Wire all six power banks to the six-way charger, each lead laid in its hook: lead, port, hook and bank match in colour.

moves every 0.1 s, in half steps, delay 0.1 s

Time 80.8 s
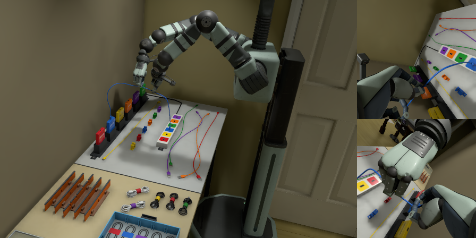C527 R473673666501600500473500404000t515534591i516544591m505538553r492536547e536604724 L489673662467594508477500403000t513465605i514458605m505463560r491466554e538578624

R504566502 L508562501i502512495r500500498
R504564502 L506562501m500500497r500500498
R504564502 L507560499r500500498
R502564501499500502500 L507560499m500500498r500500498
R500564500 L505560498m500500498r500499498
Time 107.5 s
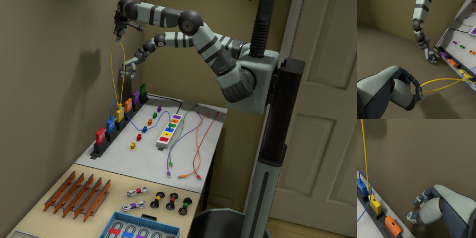C527 R453677705498589455400500505013t513521604i513557605m505537562r492534556e548620716 L446612649466594501497500400000t515467591i516456592m506462553r492464547e520573591

hold
hold
L526498505500504500500
R509498495 L551498514500508500500
R529504484500506500500 L558498517500510500500
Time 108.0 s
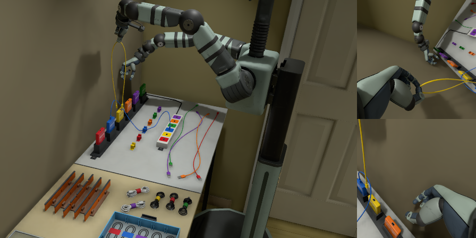C527 R452677704498589455400500504013t513521604i513557605m505537562r492534556e548620716 L449612650466594502495500400000t515467591i516456592m506462553r492464547e521572591

R549512474500512500500 L556500516500510500500
R563518462500516500500 L555502518500510500500
R571520453500516500500 L555502518500510500500
R575522450500516500500 L554500516500510500500
R572522451500518500500 L554500516500512500500
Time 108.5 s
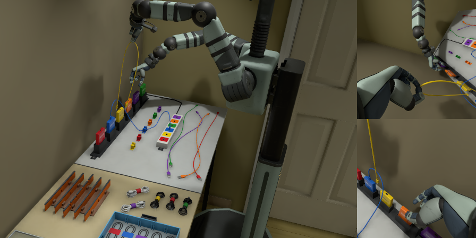C527 R467682696492589455401500517013t513521604i513557605m505537562r492534556e559618730 L464613655466594505486500401000t515467591i516456592m506462553r492464547e532565594

R556518453500514500500 L554500516500512500500
R538516460500510500500e507514508 L554500516500510500500
R517512466 L553500515501510498500
R502508470 L552502517501510498500
R495506472 L533500510500506500500
